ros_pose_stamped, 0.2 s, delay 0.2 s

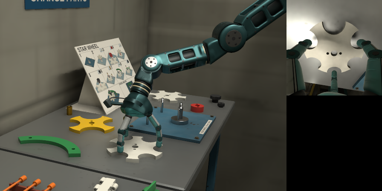R 439 420 31, 0 0 -100, 5 -100 0, 133, tips 0 -75 153, 65 38 153, -65 37 153. Base. Camera -240 1306 485, 57 -78 -26, -79 -61 5
pose: {position: {x: 0.4391, y: 0.4203, z: 0.0308}, orientation: {x: -1.000, y: -0.027, z: -0.001, w: 0.001}}
gripper: {position: 0.1333}
thumb: {thumb_x: 0.0000, thumb_y: -0.0750, thumb_z: 0.1525}
index: {index_x: 0.0652, index_y: 0.0376, index_z: 0.1526}
middle: {middle_x: -0.0646, middle_y: 0.0373, middle_z: 0.1529}
base: {forward: 0.0000, left: 0.0000, turn_left: 0.000}

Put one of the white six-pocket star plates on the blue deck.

pose: {position: {x: 0.4390, y: 0.4202, z: 0.0262}, orientation: {x: -1.000, y: -0.027, z: -0.001, w: 0.001}}
gripper: {position: 0.1336}
index: {index_x: 0.0650, index_y: 0.0372, index_z: 0.1530}
middle: {middle_x: -0.0648, middle_y: 0.0375, middle_z: 0.1529}
